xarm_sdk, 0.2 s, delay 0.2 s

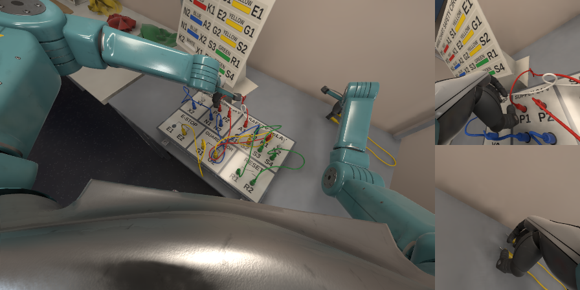R 594 -435 835, 0 0 -100, 66 -75 0, 10, tips 17 29 106, 17 65 108, 7 43 74. L 516 60 935, 3 0 -100, -100 6 -3, 12, tips 17 -28 107, 18 -67 107, 6 -43 74. Base. Camera 126 9 1354, 44 6 -90, 14 -99 0
right.set_servo_cartesian([593.8, -435.5, 835.2, -179.9, 0.1, 41.2])
right.set_gripper_position(84)
right.move_thumb(17.4, 29.4, 106.5)
right.move_index(17.5, 64.6, 108.1)
right.move_middle(6.6, 43.2, 73.7)
left.set_servo_cartesian([516.4, 60.3, 935.1, -178.1, -0.2, -93.2])
left.set_gripper_position(103)
left.move_thumb(17.5, -28.2, 107.2)
left.move_index(17.5, -66.6, 107.4)
left.move_middle(6.5, -43.2, 73.8)
base.move(0.0, 0.0, 0.0)

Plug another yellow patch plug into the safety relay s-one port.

right.set_servo_cartesian([589.4, -439.0, 817.3, -180.0, 0.1, 41.5])
right.set_gripper_position(85)
right.move_thumb(17.6, 29.4, 107.0)
right.move_index(17.3, 64.5, 108.0)
right.move_middle(6.6, 43.3, 73.8)
left.set_servo_cartesian([516.5, 60.5, 966.6, -178.2, -0.1, -93.2])
left.set_gripper_position(98)
left.move_thumb(17.7, -28.5, 106.2)
left.move_index(17.4, -65.4, 107.3)
left.move_middle(6.4, -43.2, 74.2)
